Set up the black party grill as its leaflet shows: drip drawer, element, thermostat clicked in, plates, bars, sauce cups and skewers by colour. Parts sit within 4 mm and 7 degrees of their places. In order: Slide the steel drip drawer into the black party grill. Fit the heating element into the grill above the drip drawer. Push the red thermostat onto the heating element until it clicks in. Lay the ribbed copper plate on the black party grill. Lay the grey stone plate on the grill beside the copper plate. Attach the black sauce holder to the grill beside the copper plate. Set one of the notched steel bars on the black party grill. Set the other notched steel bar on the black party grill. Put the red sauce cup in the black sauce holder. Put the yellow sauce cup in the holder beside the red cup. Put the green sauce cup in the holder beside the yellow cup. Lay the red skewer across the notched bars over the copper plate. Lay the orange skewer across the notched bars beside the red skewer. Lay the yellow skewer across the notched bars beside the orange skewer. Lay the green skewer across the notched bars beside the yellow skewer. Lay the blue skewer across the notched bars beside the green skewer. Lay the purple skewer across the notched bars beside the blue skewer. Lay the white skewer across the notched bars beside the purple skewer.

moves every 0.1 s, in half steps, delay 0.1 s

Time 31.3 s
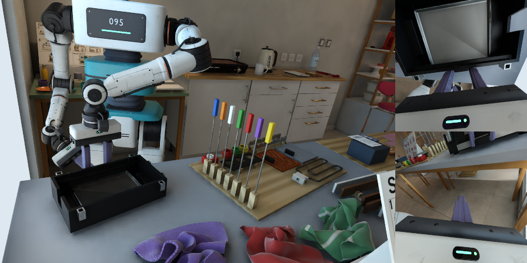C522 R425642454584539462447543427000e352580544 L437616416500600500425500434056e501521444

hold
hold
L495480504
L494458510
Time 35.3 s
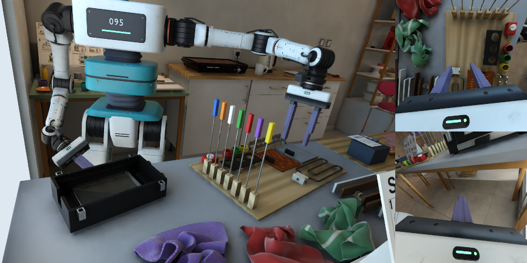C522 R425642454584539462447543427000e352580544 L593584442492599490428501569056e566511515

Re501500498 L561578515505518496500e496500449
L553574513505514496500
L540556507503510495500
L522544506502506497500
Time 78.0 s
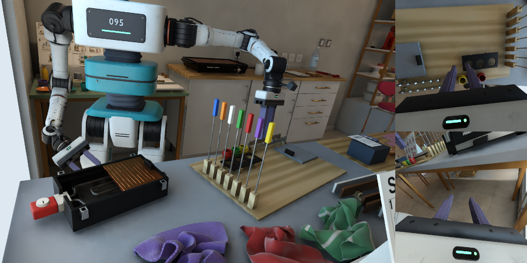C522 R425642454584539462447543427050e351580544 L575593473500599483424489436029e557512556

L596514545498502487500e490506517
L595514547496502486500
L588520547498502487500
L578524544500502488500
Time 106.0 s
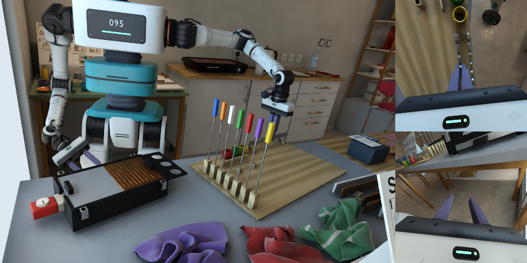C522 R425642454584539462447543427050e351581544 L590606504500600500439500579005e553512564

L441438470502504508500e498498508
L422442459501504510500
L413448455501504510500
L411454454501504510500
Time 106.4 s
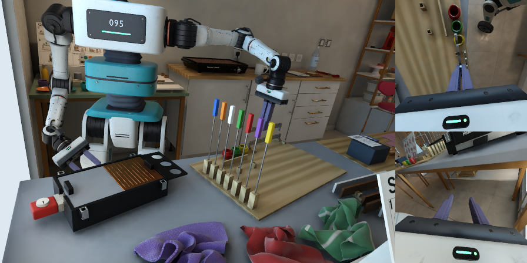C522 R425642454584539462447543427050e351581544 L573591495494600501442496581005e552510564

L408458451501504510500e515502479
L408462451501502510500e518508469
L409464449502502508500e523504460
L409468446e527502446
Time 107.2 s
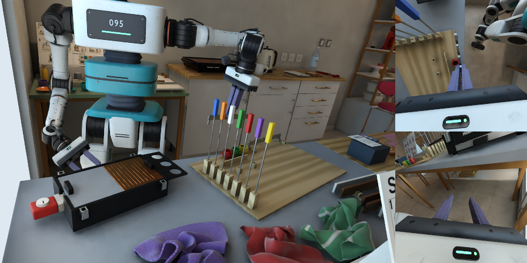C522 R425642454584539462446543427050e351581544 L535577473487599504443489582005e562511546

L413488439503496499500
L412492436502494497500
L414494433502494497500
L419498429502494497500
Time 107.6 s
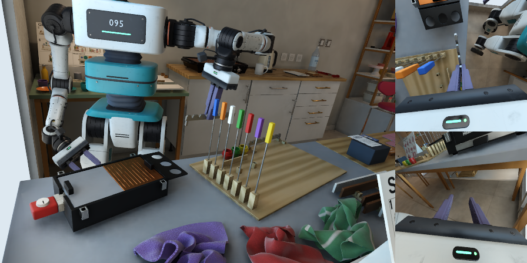C522 R425642454584539462446543427050e351581544 L513574457489599507440488579005e566511513

L423502426502494497500e475500369
L424504425500494496500e463498374
L427508420499494495500e454498382
L431510417499496495500e443498392
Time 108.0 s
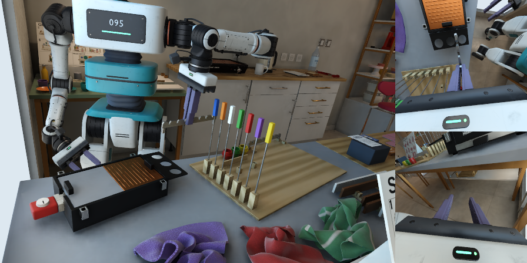C522 R425642454584539462446543427050e351581544 L498575443492599508436488576005e561511491

L435512413499496495500
L441514412496496495500
L446516407496498495500
L449518405495500497500
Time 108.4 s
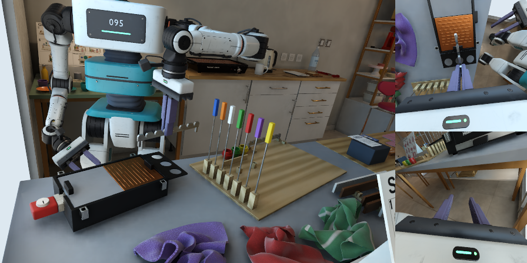C522 R425642454584539462446543427050e351581544 L482578421497600508433492574005e542512464

L450522403495502497500
L456524402495502497500
L459526401492502498500
L461530400492502498500
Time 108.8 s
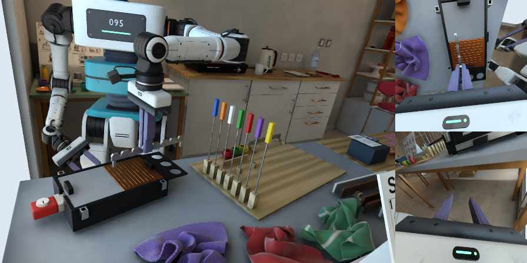C522 R425642454584539462446543427050e351581544 L472584399499600505434496575005e524514451

L465536405492502498500
L472540414492502498500
L483540439494502499500
L493534465
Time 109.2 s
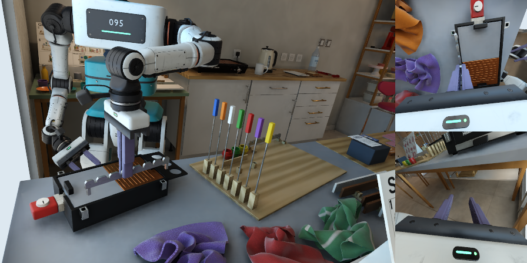C522 R425642454584539462446543427050e351581544 L465592382500600502434499576005e505518444

L500520484
L501506494
hold
hold
hold
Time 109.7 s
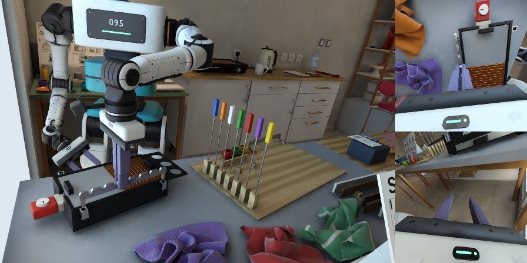C522 R425642454584539462447543427050e351581544 L465595380500600500435500576005e502519444

L502504501
L500508500
L500510500498502499500
L499510502
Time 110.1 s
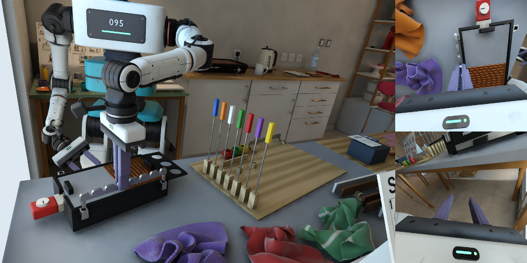C522 R425642454584539462447543427050e351581544 L465596380501600500435500576005e503520444

L499510502
L500510500
L500510500
L500510500
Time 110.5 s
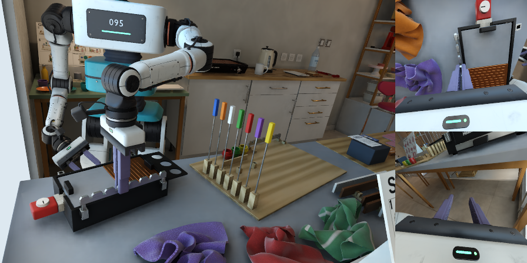C522 R425642454584539462447543427050e351581544 L465599380501600500435501576005e503521444

L500510500
L500510500
L500508500
L500508500500500500514
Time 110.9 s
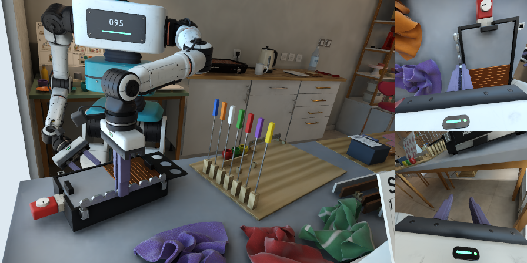C522 R425642454584539462447543427050e351581544 L465601380501600500435501576005e502522444

L500506500
hold
hold
hold
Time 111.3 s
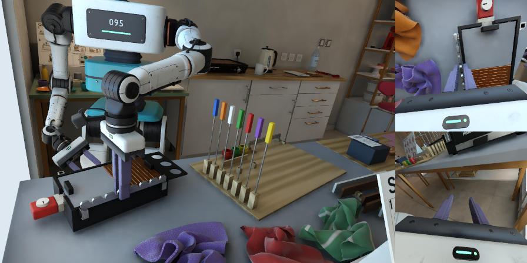C522 R425642454584539462447543427050e351581544 L465601380501600500435501576019e502523444

hold
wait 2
L502478501
L503456506
L513448526501500503500
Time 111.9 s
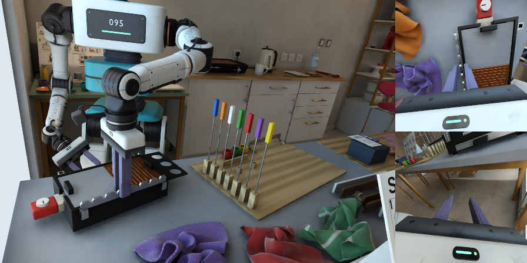C522 R425642454584539462447543427050e351581544 L465597381501600499435501576019e504520444

L523452551504500505500
L534456571504500505500
L540460586506500506500
L545464594507500504500e594478546
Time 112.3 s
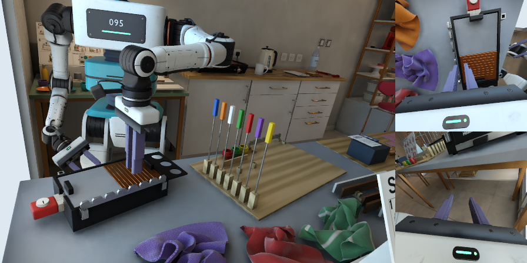C522 R425642454584539462447543427050e351581544 L472587395497600501435497576019e523516451

L546468595507502504500
L546472595509502505500
L548472596508502507505
L550476597508500507500
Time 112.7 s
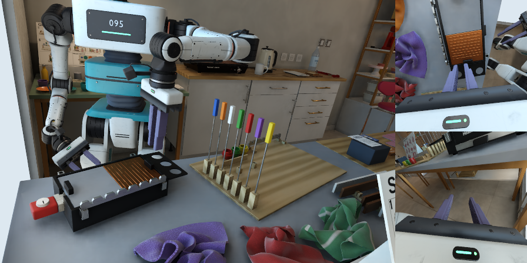C522 R425642454584539462447543427050e351581544 L482580416493600505437492577019e542513463

L548476596506500506500
L549478594506502506500
L551480595506502506500
L554484593506500506500
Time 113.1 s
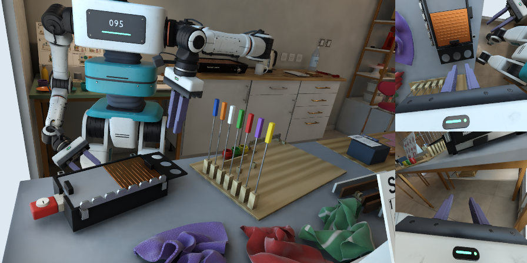C522 R425642454584539462447543427050e351581544 L493575437489599508438487577024e556512482

L557488592506500506500
L561492589503502506500
L567498584501502505500
L575508574500500504500
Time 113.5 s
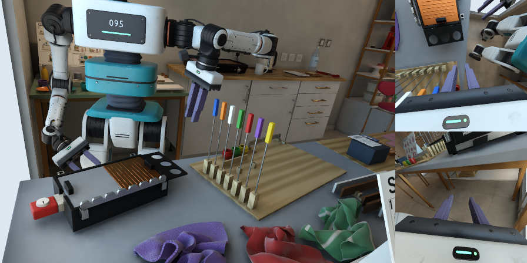C522 R425642454584539462447543427050e351581544 L507573456484598509439483577024e565512508

L581518564497500505500
L585526557495500501500
L589530550495500497500
L592532549496500495500e480496597
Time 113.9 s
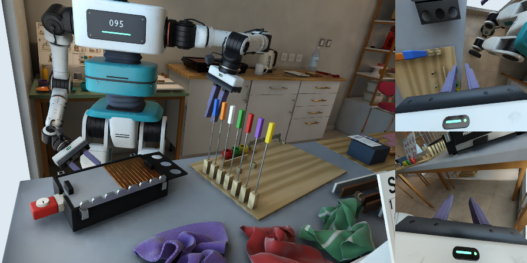C522 R425642454584539462447543427050e351581544 L525579469483598505439486578024e564510536

L591530551496500495500e474500587
L588528555497500494500e471496580
L589526557498500492500e469494572
L588526559498500492500
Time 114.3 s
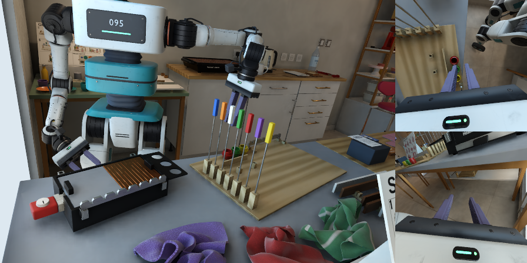C522 R425642454584539462447543427050e351581544 L543584480486599502438490578024e560509551

L588524559498502492500
L587524561499502490500
L586526563501500491500e473496542
L584526562500500493500e476502532
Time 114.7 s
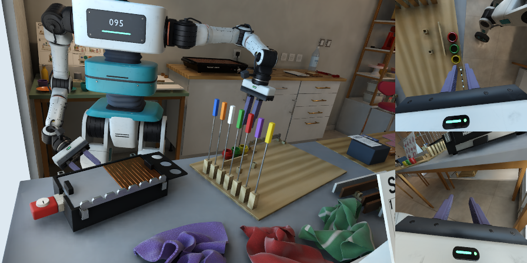C522 R425642454584539462447543427050e351580544 L564591495492600501438495579024e551507566

L583528561498502492500e478502529
Re499502502 L579532558501502491500e483504520
L572536552501500491500
L551536539501500494500
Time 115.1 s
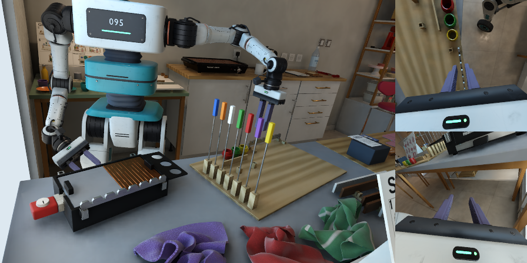C522 R425642454584539462446543427050e351581544 L582598508498600500439499579024e548508570

L530530525500500496500
L513518510
hold
hold
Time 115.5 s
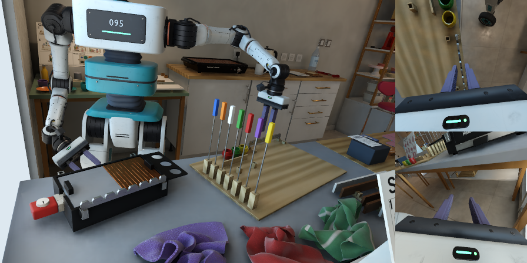C522 R425642454584539462446543427050e351581544 L586602511499600500439500579024e548509570

hold
hold
L499514497
L499528497500502500500
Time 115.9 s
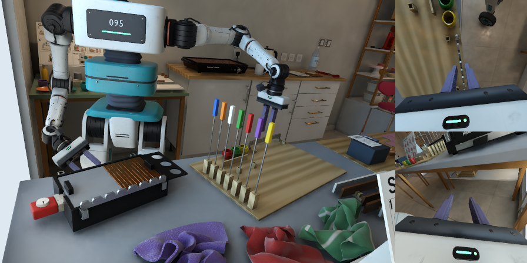C522 R425642454584539462447543427050e351581544 L586604511499600500439500579024e548509570

L499532497e505512496
L500532500499500497500e504516498
L500530500
L499524502500500500500
